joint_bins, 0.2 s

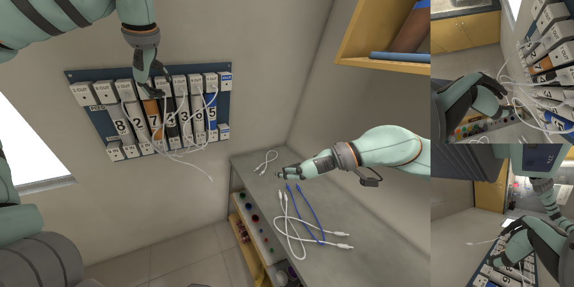R joints 80 68 -67 111 -57 53 55, 428 -65 1210, 50 55 -67, -74 68 0, 34, tips 13 7 105, 13 71 106, 6 36 62. L joints 136 82 -95 103 -120 132 -26, 421 296 1417, 77 -5 -63, 55 -45 70, 25, tips 13 -20 105, 18 -58 105, 3 -58 105. Torso joints 364. Base. Head 20 34. Camera 87 24 1512, 76 29 -58, 34 -94 -1

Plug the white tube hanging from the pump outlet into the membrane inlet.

127 130 129 129 129 128 126 108 128 128 128 128 128 128 128 128 128 129 127 128 129 128 129 128 80 128 128 128 128 128 128 128 128 128 128 128 128 128 128 128
